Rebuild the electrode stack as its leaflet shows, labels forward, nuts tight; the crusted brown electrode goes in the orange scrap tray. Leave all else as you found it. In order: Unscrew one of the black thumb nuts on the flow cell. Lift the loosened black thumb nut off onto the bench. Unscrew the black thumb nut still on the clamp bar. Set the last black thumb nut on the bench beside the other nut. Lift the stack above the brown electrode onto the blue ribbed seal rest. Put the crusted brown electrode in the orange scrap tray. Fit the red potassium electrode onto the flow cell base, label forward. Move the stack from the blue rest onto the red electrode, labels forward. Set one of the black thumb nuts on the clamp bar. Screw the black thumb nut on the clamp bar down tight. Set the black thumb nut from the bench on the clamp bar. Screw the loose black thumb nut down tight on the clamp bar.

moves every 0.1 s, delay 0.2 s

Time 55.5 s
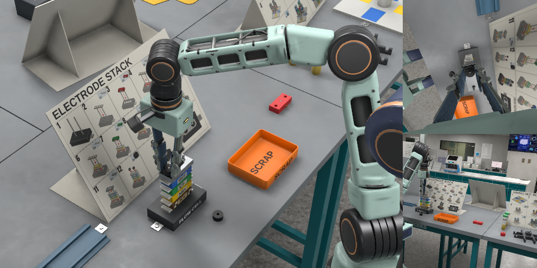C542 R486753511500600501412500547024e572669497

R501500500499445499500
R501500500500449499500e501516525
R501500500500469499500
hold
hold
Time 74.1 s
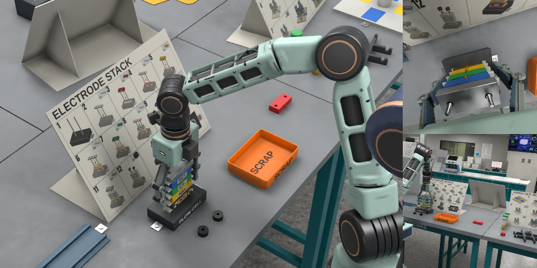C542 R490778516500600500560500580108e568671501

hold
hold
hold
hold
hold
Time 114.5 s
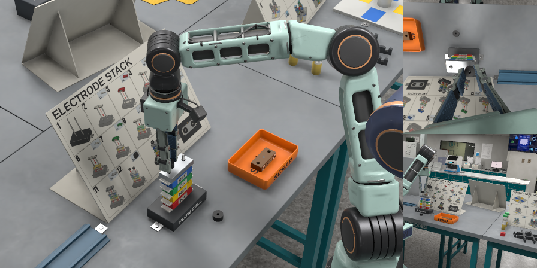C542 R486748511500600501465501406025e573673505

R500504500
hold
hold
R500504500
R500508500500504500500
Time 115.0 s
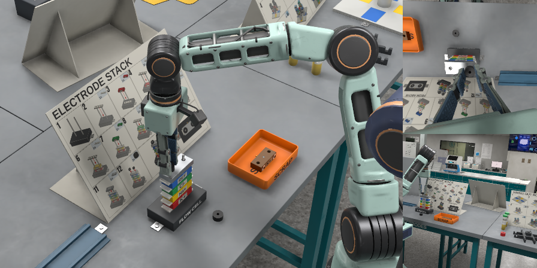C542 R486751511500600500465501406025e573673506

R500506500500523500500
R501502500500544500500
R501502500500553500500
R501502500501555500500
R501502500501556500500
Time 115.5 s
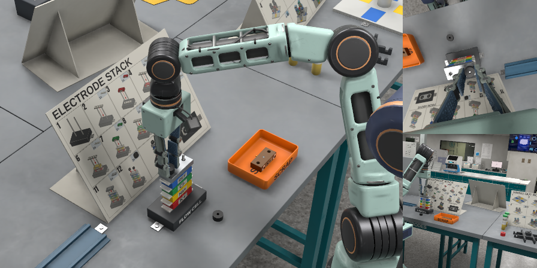C542 R486752511500600500435500424025e572671502

R501502501500556500500
R501502501500556500500
R501502500500556500500
R501502500500556499500
R501502500500556499500
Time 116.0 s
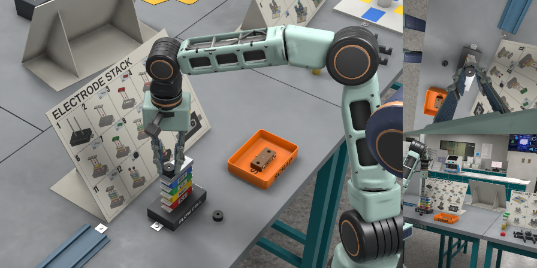C542 R486752511500600500401500516024e570667492

R501501500501555500500e498497492
R502501500500556500500
R502501500500557500500
R501501500500557499500
R501501499500556499500
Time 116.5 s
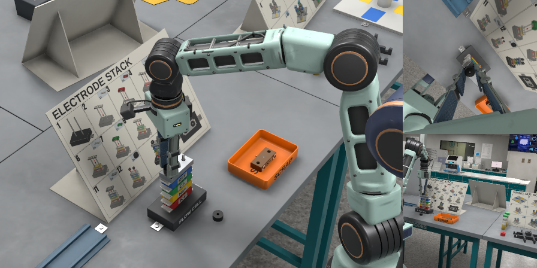C542 R486752511500600500464500593024e569665486

R501501499500555500500
R501501499500555500500
R501501499500555500500
R501501499500555500500
R501501499500556500500
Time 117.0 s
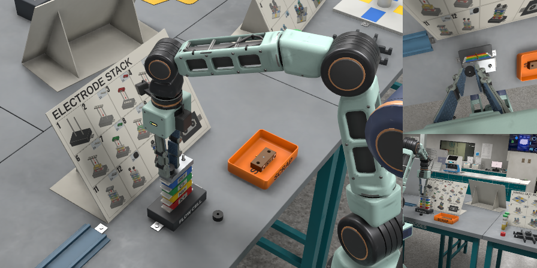C542 R486753511500600501564500577024e567664482

R500501499500556500500
R500501499500555500500
R500501499500556500500
R500501499500556500500
R500501500500556500500
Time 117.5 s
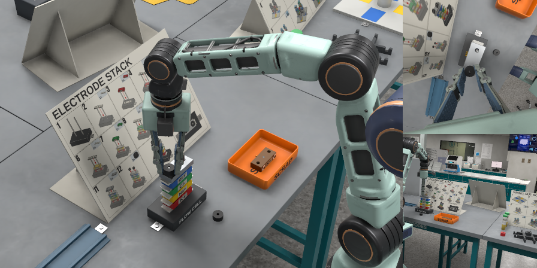C542 R486753511500600501599500484024e566663479

R500501500500555500500e499501500
R500501500500556500500
R500501500500551500500
R500501500500532500500
hold
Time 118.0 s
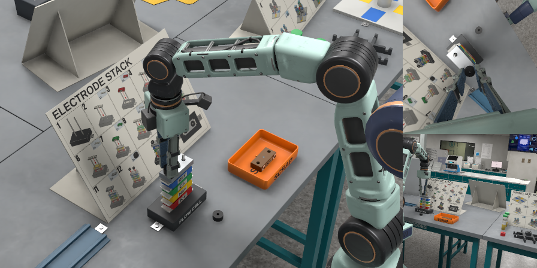C542 R486753511501600501535500406024e565664477

R500501500500502500500
hold
R500501500500500500510
R500500500500498500500
R500500500500493500500
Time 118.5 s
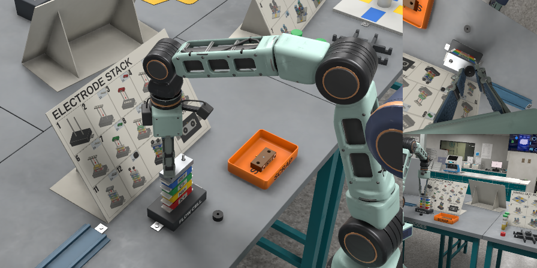C542 R486753511501600501508501400024e565664477

R500499500500475500500
R500499500500456500500
R500500500500448500500
R500500500499447500500
R500500500499446500500
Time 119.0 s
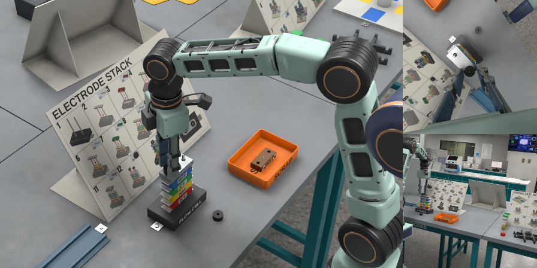C542 R486752511501600501552500414035e565663477

R500500500500446500500
R500500500500446500500
R500500500500446500500e503501507
R500500500500446500500
R501500500500446500500
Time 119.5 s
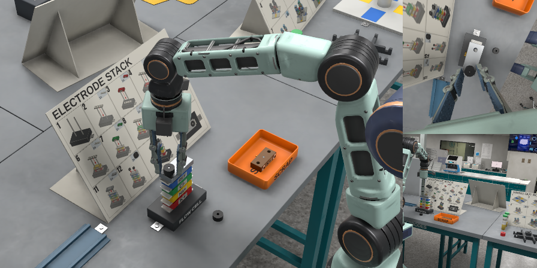C542 R486753511500600501600500509035e566664480

R500500500500446500500
R500500500500447500500
R500500500500447499500
R500501500500446499500
R500501500500446500500e503502510
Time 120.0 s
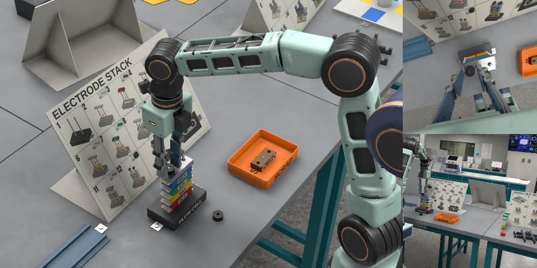C542 R486752511500600501553499585035e567664481

R500500500499447500500
R500499501500446500500
R500500500500446500500
R501500499500446499500
R500501500500446499500
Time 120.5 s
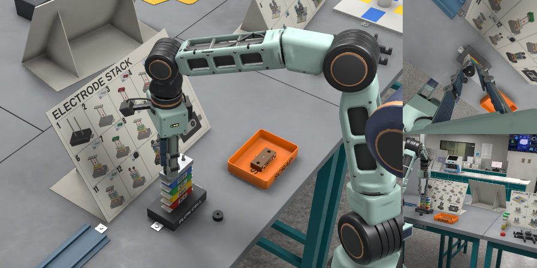C542 R486752511500600501456500590035e569665486

R499501500500447500500
R500500500499447500500e504504514
R501500500500447500500
R500500501500446500500
R500500500500446500500
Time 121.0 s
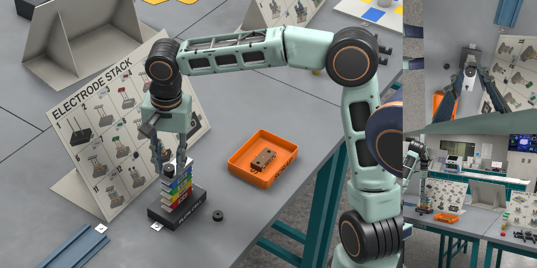C542 R486752511500600500400500509035e570666491

R500500500499446500500e504509521
R500500500499446499500
R500500501500451500481
R500500500500468500500
R501500500500489500500
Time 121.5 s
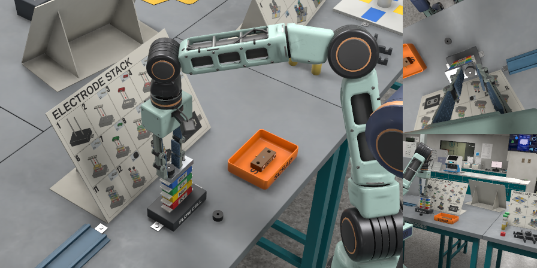C542 R486752511501600500440501420035e572671501

R500501500500519500500
R500501500500544500500
R500501500500554500500
R500501500501556500500
R500501501501555500500
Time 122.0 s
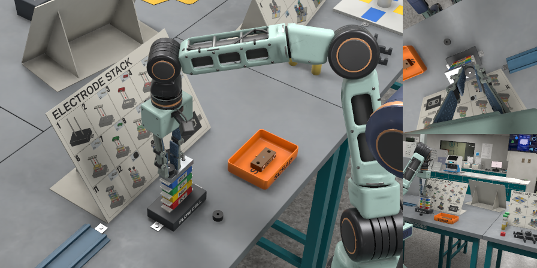C542 R486752511500600500423500436024e572670500

R500501501500554500500
R500500501500555500500
R501500501501556500500e497496490
R501500501501556499500
R501500501500555500500
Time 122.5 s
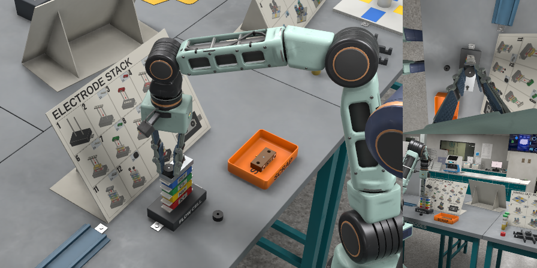C542 R486753511500600500406500534024e570666490

R501500501500555500500
R501500500500555499500
R502500500501555499500
R502500500500555499500
R502500500500555500500
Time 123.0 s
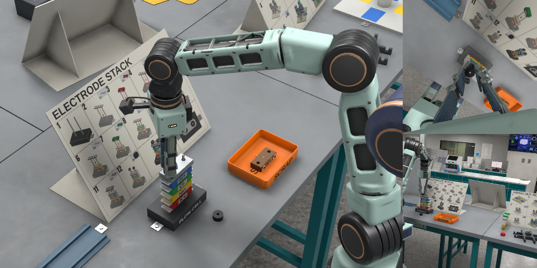C542 R485753511500600500483500598024e568665485

R502500500500555500500
R501500499500556499500
R501500499500555499500
R501500499500555500500
R501500499500555500500
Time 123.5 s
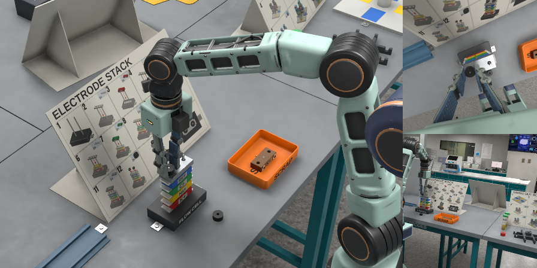C542 R486753511500600501577500564024e567664481

R501500499500555500500
R501500499500555500500
R500500499500555500500e499500499
R500500499500555500500
R500500499500555500500
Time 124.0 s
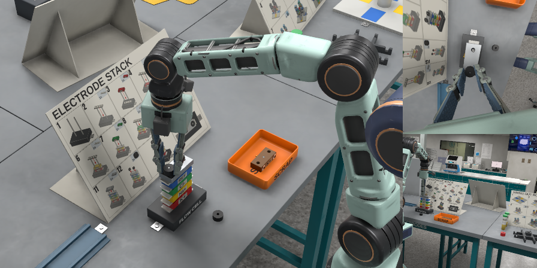C542 R486753511500600501594500466024e566663478

R500500499500554500500
R500500499500554500500
R499500499500551500500
R499500500500532500500
hold
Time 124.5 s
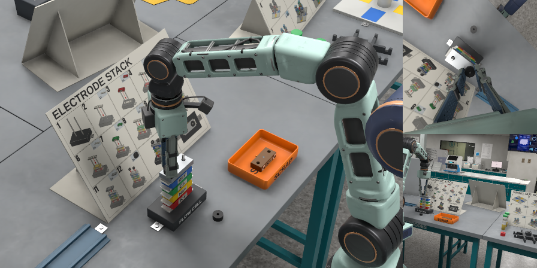C542 R486753511501600500519500402024e565663477

hold
R499500500500500500500
hold
hold
R500500500500497500510
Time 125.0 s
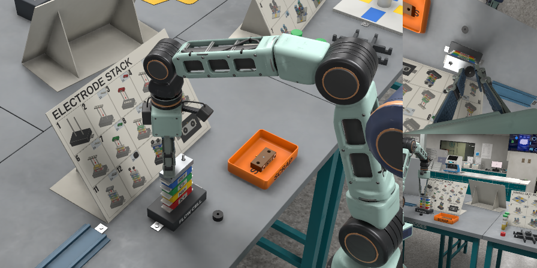C542 R486753511501600500500500400024e564663476

R500500500500492500500
R500500500500474500500
R500500500500456500500
R500500500499448500500
R501500500499446500500
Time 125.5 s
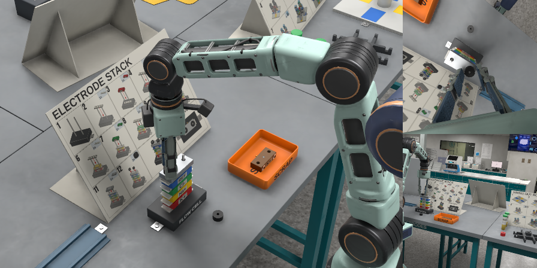C542 R486753511501600501527501404034e565663476

R500500500500445500500
R500500500500445500500e503501507
R500501500500445500500
R500500501500446500500
R500500499500446500500
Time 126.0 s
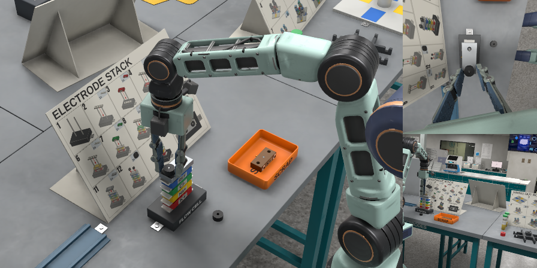C542 R486753511500600501599500484034e566664479

R500500500500445500500
R500500500500446500500
R500500500500446499500
R500500500500446499500
R500500501499445500500e503502510
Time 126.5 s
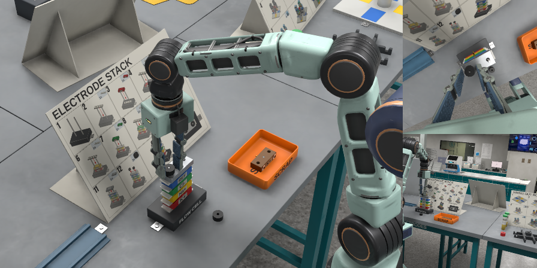C542 R486753511500600501572499569034e567664480

R500500500499445500500
R500500500500446500500
R499500499500446500500
R500500500500446500500
R500501501500445500500
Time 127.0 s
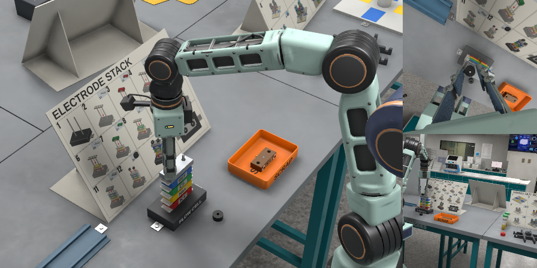C542 R486753511500600500478500597034e568664484

R500500500500445500500e504503512
R500500500500446500500
R501500501500447500500
R500500499500445499500
R500500499500445499500
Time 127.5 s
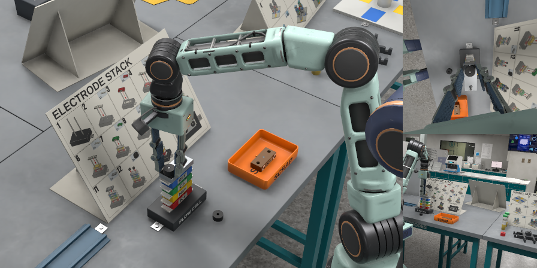C542 R486753511500600500405500531034e570666490

R500501500500446500500e504507518
R500500501499446500500
R500500501499446500500
R500500500500449500482
R500500500500466500500
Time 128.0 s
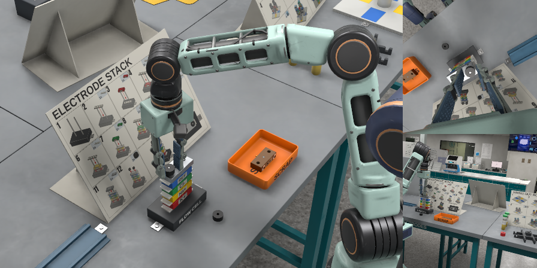C542 R486753511500600500425501434034e572669498

R500500500500489500500
R500500500500519500500
R500500500500544500500
R500500500500553500500
R500500500501555500500
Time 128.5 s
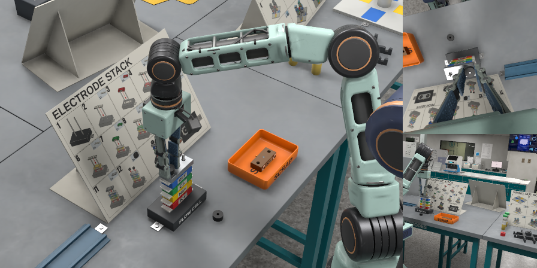C542 R486753511500600500438500421025e572671502

R500500501501555500500
R500500501501556500500
R501500501501555500500
R501500501501555500500
R501500501500555500500
